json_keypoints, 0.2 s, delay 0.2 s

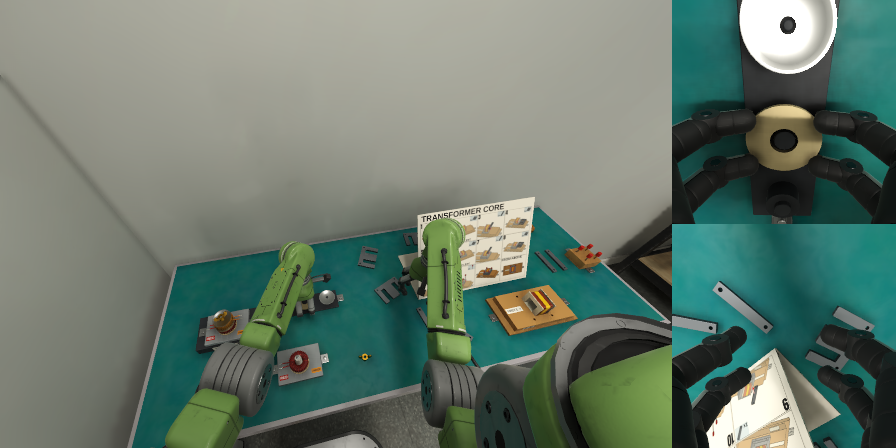R 442 -339 129, 0 0 -100, 63 78 0, 56, tips 19 -36 147, 18 36 146, -18 35 146, -18 -36 146. L 539 -2 17, 0 0 -100, -100 0 0, 38, tips 19 27 130, 18 -27 130, -18 -26 130, -18 26 130. Base. Head -12 46. Camera 112 -18 825, 68 -14 -72, -21 -98 0
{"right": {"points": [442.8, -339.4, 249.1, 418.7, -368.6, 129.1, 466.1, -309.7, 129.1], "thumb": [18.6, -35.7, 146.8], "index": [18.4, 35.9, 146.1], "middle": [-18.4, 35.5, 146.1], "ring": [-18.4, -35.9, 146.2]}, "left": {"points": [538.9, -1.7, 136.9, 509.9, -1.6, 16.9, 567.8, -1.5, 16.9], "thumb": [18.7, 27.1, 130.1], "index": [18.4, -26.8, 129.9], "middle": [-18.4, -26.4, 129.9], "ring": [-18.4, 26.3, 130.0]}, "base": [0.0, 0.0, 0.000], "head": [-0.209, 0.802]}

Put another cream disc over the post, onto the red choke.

{"right": {"points": [443.1, -339.5, 249.0, 418.7, -368.9, 129.0, 466.5, -309.5, 129.0], "thumb": [18.6, -35.6, 146.8], "middle": [-18.4, 35.8, 146.1], "ring": [-18.4, -35.8, 146.3]}, "left": {"points": [515.8, 7.2, 201.3, 493.9, 7.3, 81.4, 537.4, 7.3, 81.3], "thumb": [18.7, 24.1, 129.1], "index": [18.4, -22.8, 128.8], "middle": [-18.4, -22.5, 128.9], "ring": [-18.4, 22.5, 129.1]}}
